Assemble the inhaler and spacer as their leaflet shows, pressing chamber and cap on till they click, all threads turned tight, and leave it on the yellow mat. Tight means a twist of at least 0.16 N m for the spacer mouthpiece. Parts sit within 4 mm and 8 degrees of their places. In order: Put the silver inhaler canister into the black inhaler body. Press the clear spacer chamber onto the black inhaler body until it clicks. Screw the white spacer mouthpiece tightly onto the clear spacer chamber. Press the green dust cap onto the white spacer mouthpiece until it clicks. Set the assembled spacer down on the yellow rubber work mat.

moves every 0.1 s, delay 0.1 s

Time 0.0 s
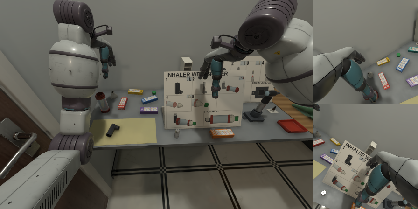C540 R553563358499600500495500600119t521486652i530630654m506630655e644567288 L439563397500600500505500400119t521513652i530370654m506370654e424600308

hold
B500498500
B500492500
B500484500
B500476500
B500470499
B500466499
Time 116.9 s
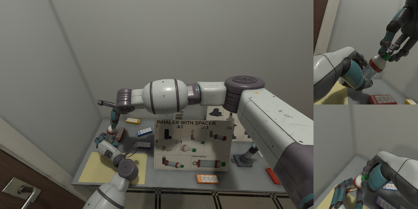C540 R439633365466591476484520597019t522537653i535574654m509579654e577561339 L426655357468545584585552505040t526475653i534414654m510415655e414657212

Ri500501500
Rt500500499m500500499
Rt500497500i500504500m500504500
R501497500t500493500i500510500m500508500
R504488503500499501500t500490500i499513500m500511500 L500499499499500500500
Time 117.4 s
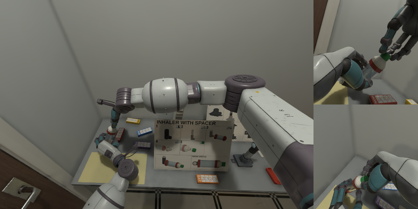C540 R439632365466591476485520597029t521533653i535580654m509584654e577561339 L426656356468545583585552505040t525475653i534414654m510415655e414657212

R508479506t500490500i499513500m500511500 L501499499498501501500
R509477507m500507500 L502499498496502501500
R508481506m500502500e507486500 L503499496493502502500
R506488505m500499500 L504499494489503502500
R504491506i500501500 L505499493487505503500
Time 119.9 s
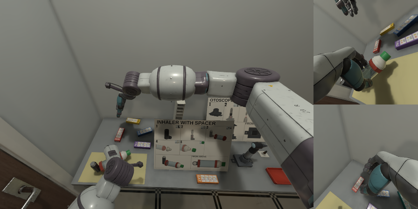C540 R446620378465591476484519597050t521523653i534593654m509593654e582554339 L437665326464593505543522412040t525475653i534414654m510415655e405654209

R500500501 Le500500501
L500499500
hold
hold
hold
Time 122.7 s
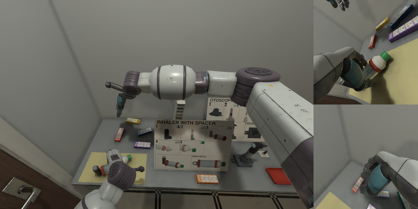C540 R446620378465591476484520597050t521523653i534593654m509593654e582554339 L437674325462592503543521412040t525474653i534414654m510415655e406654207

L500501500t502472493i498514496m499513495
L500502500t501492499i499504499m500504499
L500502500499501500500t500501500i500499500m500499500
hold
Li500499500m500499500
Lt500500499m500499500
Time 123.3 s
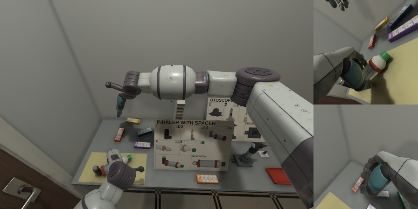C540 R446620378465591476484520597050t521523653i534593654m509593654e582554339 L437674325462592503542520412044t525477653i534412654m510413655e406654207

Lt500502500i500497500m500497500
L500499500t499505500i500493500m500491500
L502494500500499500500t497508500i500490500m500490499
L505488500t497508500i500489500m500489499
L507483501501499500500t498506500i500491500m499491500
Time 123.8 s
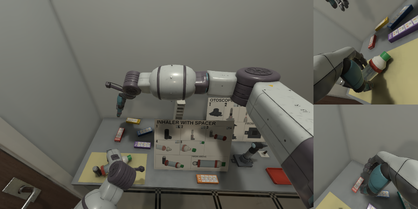C540 R446620378465591476484520597050t521523653i534593654m509593654e583554339 L438672325462592502543520412062t523485653i534402655m510402654e407655208

L507481502t499503500i500495500
L507477503e518507508
L507474505e529510507
L507469507e528509515
L507464509e519506526
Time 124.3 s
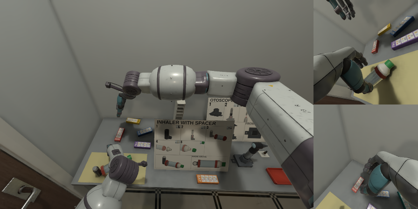C540 R446619378465591476484520597050t521523653i534593654m509593654e582554339 L441660326462593503544521412070t522487653i534397655m509397655e416658212

L507465510e519505527
L505470509e531507520
L504478507e528505513
L503486504e516503510
L501492502500500501500e504500507
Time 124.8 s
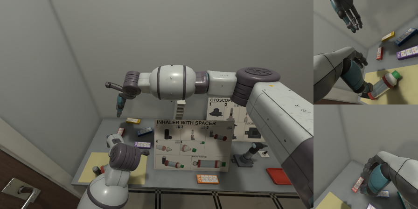C540 R446619378465591476484519597050t521523653i534593654m509593654e582554339 L444646330462593503544521412070t522487653i534397655m509397655e427661221

hold
hold
hold
hold
hold
hold
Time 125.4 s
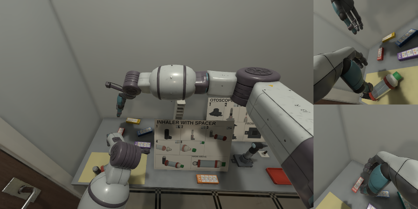C540 R446620378465591476484520597050t521523653i534593654m509593654e582554339 L444646330462592503544521412070t522487653i534397655m509397655e427661222

hold
hold
hold
hold
hold
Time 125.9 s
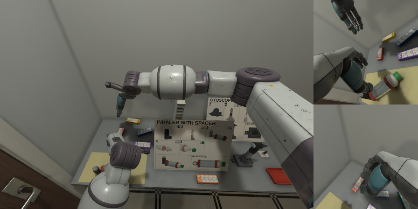C540 R446620378465591476484520597050t521523653i534593654m509593654e582554339 L444646330462592503544521412070t522487653i534397655m509397655e427661222

hold
hold
hold
hold
hold
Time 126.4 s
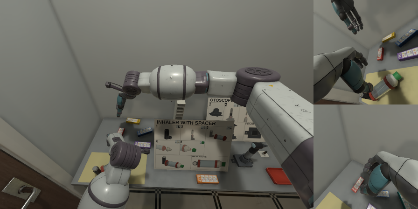C540 R446620378465591476484520597050t521523653i534593654m509593654e582554339 L444646330462592503544521412070t522487653i534397655m509397655e427661222

done
